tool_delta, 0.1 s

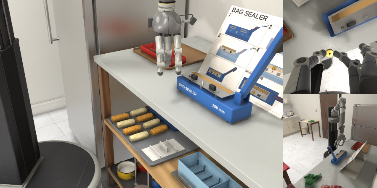R 83 426 1103, 0 100 -1, 5 -1 -100, 19, tips 0 -23 175, 30 98 175, 0 20 178, -30 97 175. Base. Camera 547, -1 46 89, 100 1 0

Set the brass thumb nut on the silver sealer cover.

R519518499501500446485t500510497i500497501m500483493r500499500 B500500500
